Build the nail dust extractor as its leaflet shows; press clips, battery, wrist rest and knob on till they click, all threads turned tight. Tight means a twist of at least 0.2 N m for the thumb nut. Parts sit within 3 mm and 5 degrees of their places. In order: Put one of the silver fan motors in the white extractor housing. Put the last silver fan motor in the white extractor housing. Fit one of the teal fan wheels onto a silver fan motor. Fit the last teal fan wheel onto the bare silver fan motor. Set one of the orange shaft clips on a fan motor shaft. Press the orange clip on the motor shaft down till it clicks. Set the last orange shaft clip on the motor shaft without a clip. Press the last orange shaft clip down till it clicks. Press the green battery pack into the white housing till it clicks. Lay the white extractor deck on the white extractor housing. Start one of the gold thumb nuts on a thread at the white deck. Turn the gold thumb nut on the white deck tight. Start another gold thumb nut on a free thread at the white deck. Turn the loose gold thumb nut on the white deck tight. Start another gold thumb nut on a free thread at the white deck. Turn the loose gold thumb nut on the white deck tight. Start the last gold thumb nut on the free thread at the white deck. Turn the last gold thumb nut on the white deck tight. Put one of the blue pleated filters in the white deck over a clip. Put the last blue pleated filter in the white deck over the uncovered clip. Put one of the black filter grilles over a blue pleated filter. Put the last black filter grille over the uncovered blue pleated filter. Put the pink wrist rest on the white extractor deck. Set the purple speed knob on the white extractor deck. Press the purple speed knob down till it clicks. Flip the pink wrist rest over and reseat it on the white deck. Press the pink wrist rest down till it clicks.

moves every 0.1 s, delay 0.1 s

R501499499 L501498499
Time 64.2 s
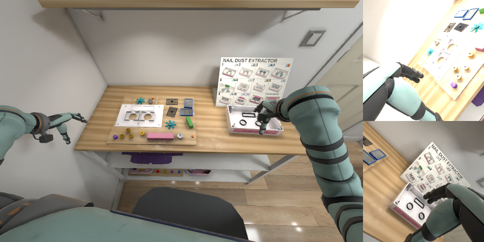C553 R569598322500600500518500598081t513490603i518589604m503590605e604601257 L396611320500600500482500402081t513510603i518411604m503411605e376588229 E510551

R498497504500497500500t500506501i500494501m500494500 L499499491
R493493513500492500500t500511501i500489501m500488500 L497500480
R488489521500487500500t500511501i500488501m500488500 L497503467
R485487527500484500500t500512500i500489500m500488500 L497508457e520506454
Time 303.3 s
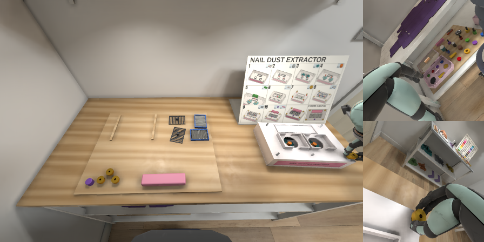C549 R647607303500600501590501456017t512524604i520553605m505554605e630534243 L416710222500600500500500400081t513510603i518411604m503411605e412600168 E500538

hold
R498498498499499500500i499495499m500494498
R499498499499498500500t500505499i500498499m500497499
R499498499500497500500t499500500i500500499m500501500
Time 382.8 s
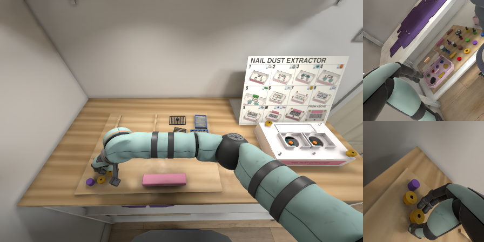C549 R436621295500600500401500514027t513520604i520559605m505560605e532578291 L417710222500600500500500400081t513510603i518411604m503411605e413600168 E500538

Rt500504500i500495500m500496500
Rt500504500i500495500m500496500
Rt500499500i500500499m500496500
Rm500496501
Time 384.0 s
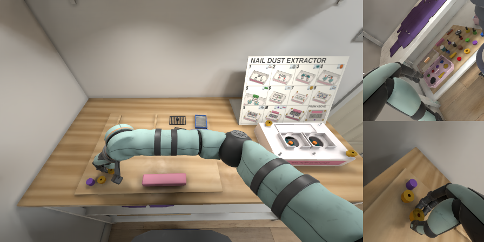C549 R439617296500600500401500514017t512524604i520554606m505553605e535577292 L417710222500600500500500400081t513510603i518411604m503411605e413600168 E500538

R549488509500505500500t502516495i498490497m500494497
R553491510500507500500t502517494i498489496m500493497
R553493511500507500500
R553494511499507499500t503518494
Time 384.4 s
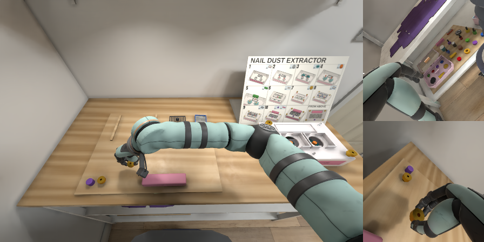C549 R458612300499600501403499522016t512525604i520554606m505552605e555576297 L416710222500600500500500400081t513510603i518411604m503411605e413600168 E500538

R554494511499507499500
R554494511500506499500
R554494511500506499500
R554494511499507500500
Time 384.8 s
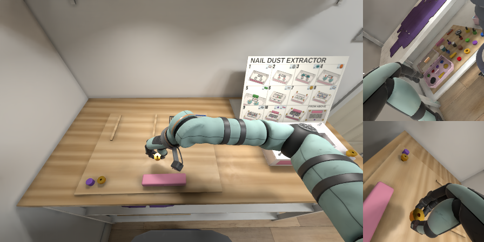C549 R481610305500600500405500532016t512525604i520554605m505552605e577574295 L416710222500600500500500400081t513510603i518411604m503411605e413600168 E500538

R554494511499507500500
R554494511500507499500e545492477
R553494511500507499500
R553494511500507500500
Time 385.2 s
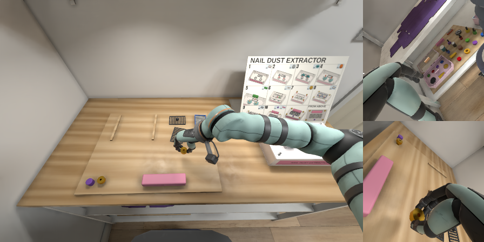C549 R505608310500600500409500542016t512525604i520554605m505552605e598570287 L416710222500600500500500400081t513510603i518411604m503411605e412600169 E500538

R553494511500507500500
R553494511500506499500
R553494511500506499500
R552494511500507499500
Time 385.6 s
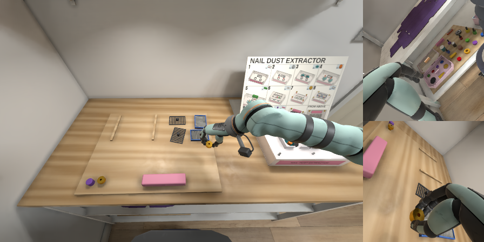C549 R528606315499600500414499551016t512525604i520554605m505552605e615564273 L416710223500600500500500400081t513510603i518411604m503411605e412601169 E500538

R552493511500507499500
R553493511500507500500
R553494511499507500500
R552494511500507499500
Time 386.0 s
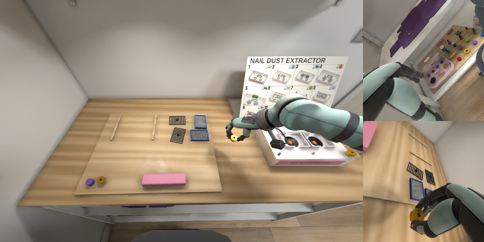C549 R551603320499600500420499559016t512525604i520554605m505552605e625555259 L416710223500600500500500400081t513510603i518411604m503411605e412601169 E500538

R552494511500507499500
R552494510500507500500
R552494510500507500500
R552493511500507499500
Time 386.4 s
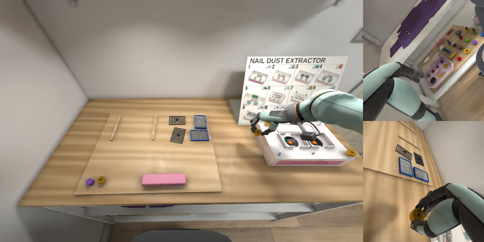C549 R574601325499600500426500568016t512525604i520554605m505552605e630548249 L416710223500600500500500400081t513510603i518411604m503411605e412601169 E500538

R552493511500506499500
R552493511500506499500
R551494510500507499500
R551494510500507499500
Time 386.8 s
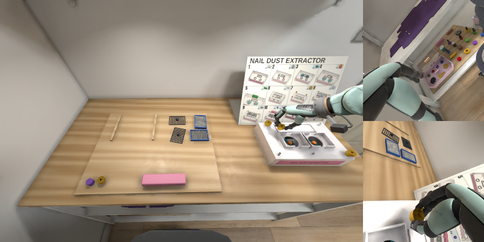C549 R598599330499600499433500574016t512525604i520554605m505552605e631545245 L416710223500600500500500400081t513510603i518411604m503411605e412601169 E500538

R552493511500507499500
R552493511500507499500
R551494511501507499500
R550495511500507499500
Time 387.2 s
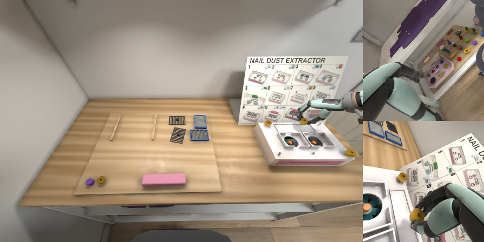C549 R621597335499600499441500581016t512525604i520554605m505552605e631547246 L416710223500600500500500400081t513510603i518411604m503411605e412601169 E500538

R546497510500506499500
R538501508500505499500
R526506506500504499500
R515508503
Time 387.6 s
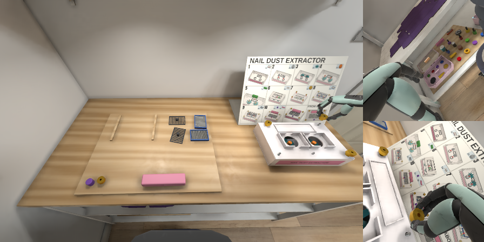C549 R641597339499600500449500586016t512525604i520554605m505552605e628552254 L416710223500600500500500400081t513510603i518411604m503411605e412601169 E500538

R506505501
hold
hold
Ri498488496
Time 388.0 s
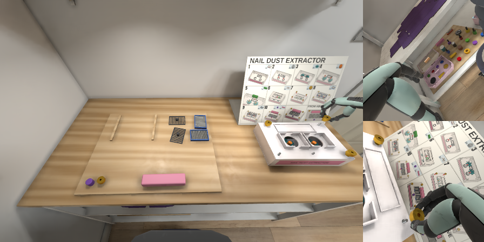C549 R646600341499600500450500587016t512525604i520554605m505552605e626555258 L416710223500600500500500400081t513510603i518411604m503411605e412601169 E500538

hold
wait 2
R498497500
hold
R498498499
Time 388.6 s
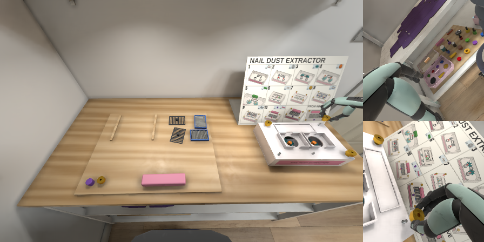C549 R646599341500600500450500587016t512525604i520554605m505552604e626555258 L416710223500600500500500400081t513510603i518411604m503411605e412601169 E500538

hold
hold
R499499499
R499501498
R499503498
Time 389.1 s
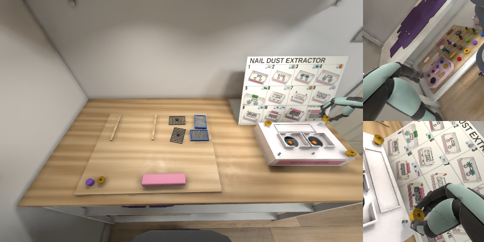C549 R645600341500600500450500587016t512525604i520554605m505552604e626555258 L416710223500600500500500400081t513510603i518411604m503411605e412601169 E500538

R499504498
R499504498
R499503498
R499502499
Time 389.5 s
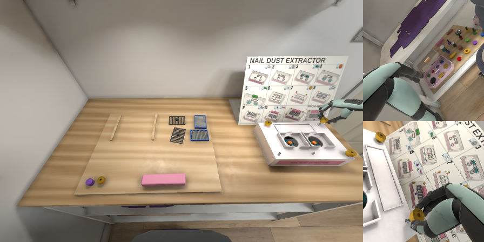C549 R645602340500600500450500587016t512525604i520554605m505552604e626556257 L416710223500600500500500400081t513510603i518411604m503411605e412601169 E500538

R499501499
R500501499t504517495m500494498
R499502499
R499502499
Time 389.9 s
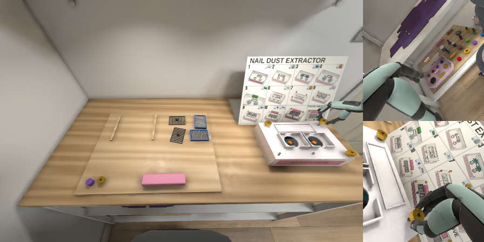C549 R646604340500600500450500587016t512525604i520554605m505552605e626557257 L416710223500600500500500400081t513510603i518411604m503411605e412601169 E500538

R499502499
R499502499
R499502499
hold
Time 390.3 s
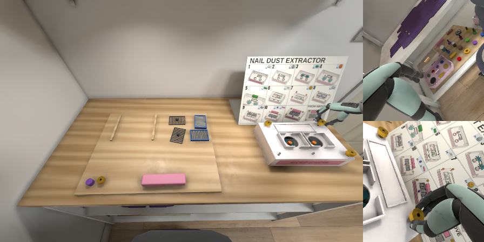C549 R646606340500600500450500587016t513524604i520554605m505552605e626558258 L416710223500600500500500400081t513510603i518411604m503411605e412601169 E500538

hold
hold
R499498498500523499500e511485477
R499498498499546499500t502516495m500495498
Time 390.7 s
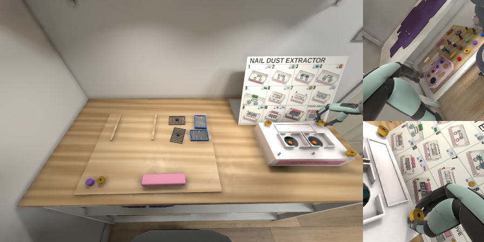C549 R646606340500600500450500587016t513524604i520554605m505552605e626558258 L416710223500600500500500400081t513510603i518411604m503411605e412601169 E500538

R498499497500551500500t502516495i498489496m500497498
R497499498501550500500t502514496i498490497
R497499498500549500500
R497499499500549500500t505513497
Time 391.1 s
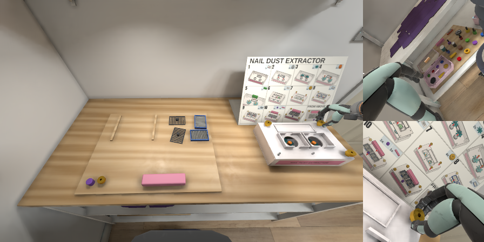C548 R646607340500600499520501598016t511525604i520554605m506553605e630546247 L416710223500600500500500400081t513510603i518411604m503411605e412601169 E500538

R498499499500551499500t506512497
R498499499500553499500
R498499500500554499500
R498499500500555498500
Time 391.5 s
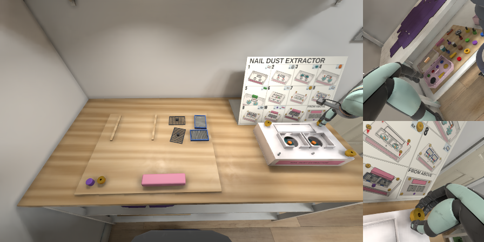C548 R645607340499600499582501557016t512525604i520554605m506553604e628547253 L416710223500600500500500400081t513510603i518411604m503411605e412601169 E500538

R498499500499555498500
R498499500499555499500m500496499
R498499501499550499500
R499499501499542499500
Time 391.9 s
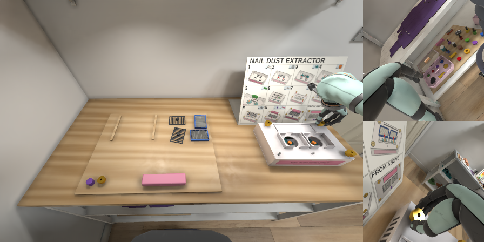C549 R645607340499600500598501478016t512524605i520554605m506552604e619553270 L416711223500600500500500400081t513510603i518411604m503411605e412601169 E500538

R499499501499537499500
R499499500499527499500
R499499499500512500500
R499498499500503500500
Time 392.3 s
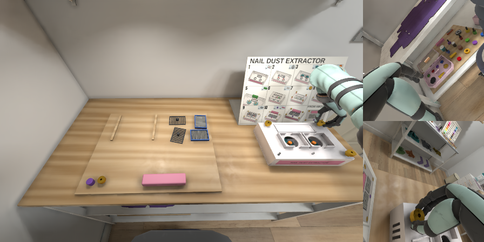C548 R645607340500600499572500431016t511524605i520554605m506553605e603556287 L416711223500600500500500400081t513510603i518411604m503411605e412601169 E500538

hold
Rt505512497i498491497
R499499500t502506499i499496499m500498500
R499499500500498500500t499500500i501500500m500501500
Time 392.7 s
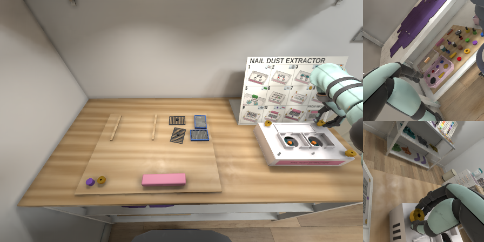C549 R645607340500600500570500429016t512524605i520554605m506553605e602556288 L416710223500600500500500400081t513510603i518411604m503411605e412601169 E500538

R499499499500497500500t500499500i500501500
R499499499500496500500t500498500i500501500m500501500
R500499500500484500500t501498500i499502500m500502500
R500498499500466501500t500496500i500503500m500503500e538491466
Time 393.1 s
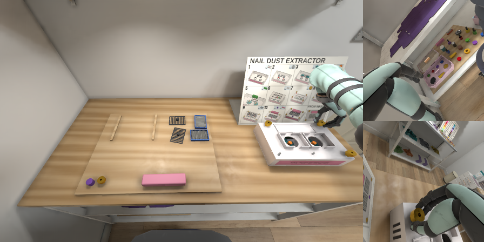C549 R645607340500600500573500432020t511523605i520556606m506555605e604556286 L416710223500600500500500400081t513510603i518411604m503411605e412601169 E500538

R499498498500454501500t501493500i500506500m500508500
R499498498500449501500t501495500m500507500
R500498499500447501500m500504500
R500498499501447501500i500501500
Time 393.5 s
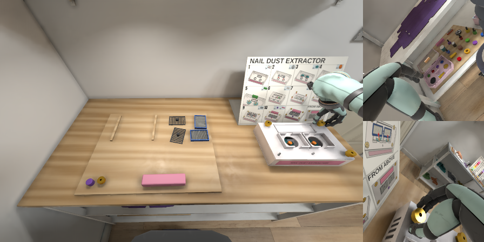C549 R645607340500600499599500487032t512517605i520561606m506562605e620552269 L416710223500600500500500400081t513510603i518411604m503411605e412601169 E500538

R499497499501447501500
R500497500501446501500
R500498500501447501500
R500498499501449500500
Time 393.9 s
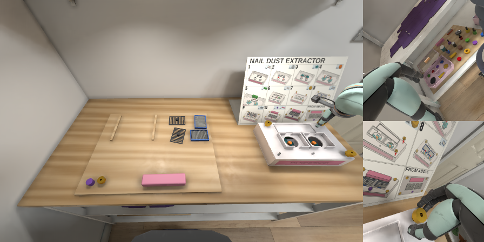C548 R645607340500600499578501563033t512517605i520563606m506563605e629547252 L416710223500600500500500400081t513510603i518411604m503411605e412601169 E500538

R501497499501451500500
R502497500501452501500
R503497501501452501500
R502497501501450501500
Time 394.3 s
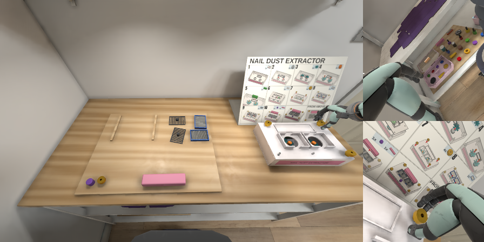C548 R645607340500600498514502599033t512517605i520563606m506563605e630547247 L416711223500600500500500400081t513510603i518411604m503411605e412601169 E500538

R500497500501451500500
R498498500501469500500
R498498499501489500500
hold
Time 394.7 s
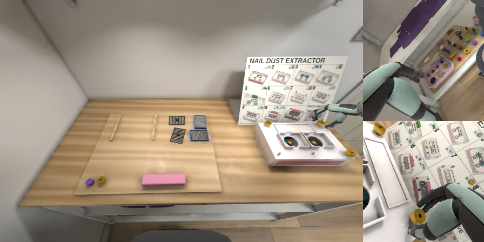C549 R645607340500600499452500588033t512517605i520563606m506563605e626558257 L416710223500600500500500400081t513510603i518411604m503411605e412601169 E500538

R499498498
hold
hold
hold
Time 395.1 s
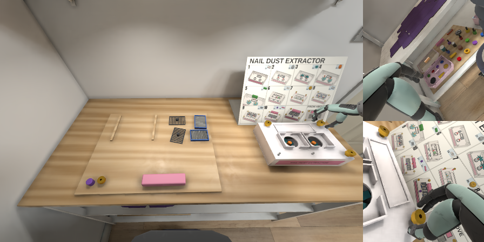C548 R645607340500600500451500587033t512517605i520563606m506563605e626558257 L416711223500600500500500400081t513510603i518411604m503411605e412601169 E500538

hold
R499498499
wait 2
Rt500504500i500495500m500497500
Rt500506500i500493500m500495500
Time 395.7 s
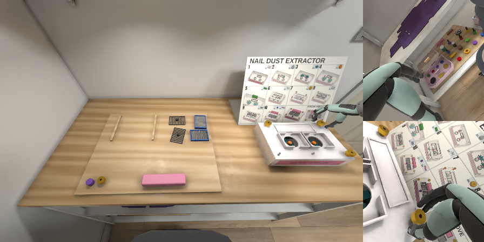C549 R645607340500600500451500587033t512517605i520562606m506563605e626558257 L416710223500600500500500400081t513510603i518411604m503411605e412601169 E500538

Rt500506500i500493500m500495500
Rt500506500i500493500m500495500
Rt500500499i500493500m500495500
Ri500493500m500495500
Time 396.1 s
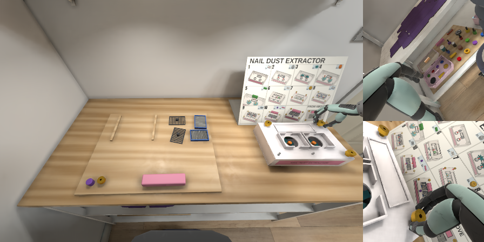C548 R645607340500600500451500587021t513522605i520554606m506557605e626558257 L416710223500600500500500400081t513510603i518411604m503411605e412601169 E500538

Ri499498499m500494500
Rt500502500i499496499m500499500
Rt501508499i499495498m499498499
Rt501513498i499492498m499497498
R500498499500503500500t501511498i499493498e501495496
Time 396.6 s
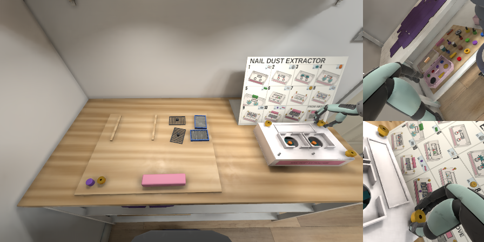C549 R645607340500600500451500587019t513521604i520552606m506554606e626558257 L416710223500600500500500400081t513510603i518411604m503411605e412601169 E500538

R500498499499523500500m500496498
R500498499499543499500i498492497
R500498498500549499500t501511497m500495498
R499499498501548500500t501513496i498491497m500494497
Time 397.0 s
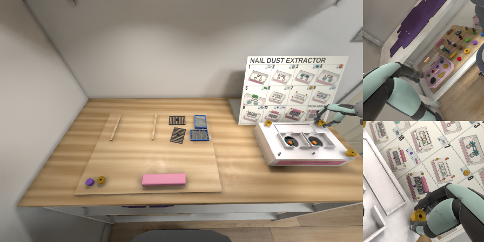C549 R645607340500600498482502598017t513523605i521551606m505554605e629551250 L416710223500600500500500400081t513510603i518411604m503411605e412601169 E500538

R498499498501548500500
R499499498500549500500
R499498499500551499500i498490497m500492497
R499498499500553499500
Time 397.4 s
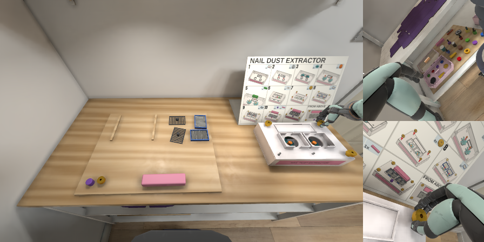C549 R645607340499600498552502585016t511524604i521552606m506555605e630544249 L416710223500600500500500400081t513510603i518411604m503411605e412601169 E500538

R499498499501554499500
R499498499500555499500
R499498499499555499500e476512543
R499498499499555499500
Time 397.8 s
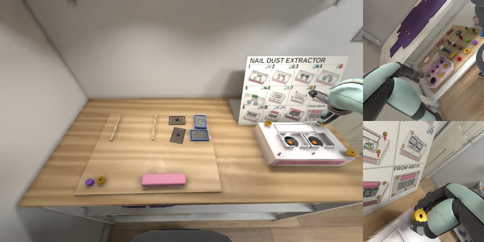C549 R645607340499600500598501521016t512524604i521551606m506554605e625549261 L416710222500600500500500400081t513510603i518411604m503411605e412601169 E500538

R498498499499549499500
R498498499499541499500
R498498499499535499500t504513497m499494498
R498498499499529499500
